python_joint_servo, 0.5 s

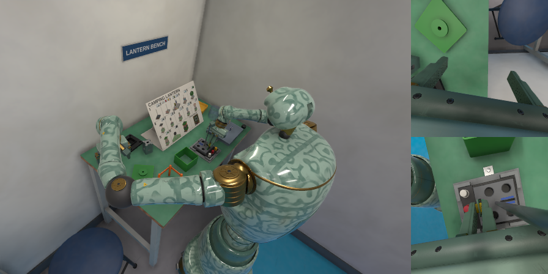R joints 63 40 -71 104 108 -88 -23, 436 -103 71, -10 41 -91, 97 26 1, 10. L joints 79 60 -71 83 116 -111 57, 522 417 146, 0 -1 -100, 0 100 -1, 110. Torso joints 323. Base. Camera -92 611 923, 46 -57 -67, -63 -75 20
right.servo_j([1.096, 0.700, -1.234, 1.809, 1.880, -1.537, -0.400])
right.gripper.move(0.010)
left.servo_j([1.374, 1.041, -1.241, 1.444, 2.033, -1.932, 0.998])
left.gripper.move(0.110)
torso.move(0.323)
base.move(0.000, 0.000, 0.000)

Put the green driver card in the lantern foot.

right.servo_j([1.068, 0.689, -1.236, 1.780, 1.851, -1.515, -0.433])
right.gripper.move(0.000)
left.servo_j([1.374, 1.040, -1.242, 1.442, 2.033, -1.932, 0.998])
